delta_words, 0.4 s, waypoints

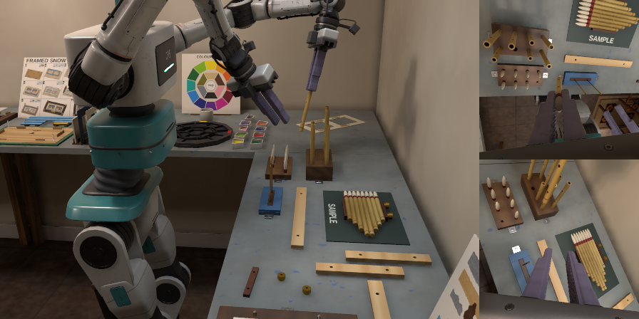R 100 378 1245, 54 81 24, 73 -31 -60, 24. L 207 330 1408, -25 93 -25, 16 -22 -96, 10. Base. Camera 628, -1 37 93, 100 3 0

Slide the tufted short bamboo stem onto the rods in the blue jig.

R right 18 up 15 away 6 tipaway 7 cw 8 tipright 9 L left 15 down 7 near 69 tipnear 13 ccw 14 tipleft 16 close 10 B500500500
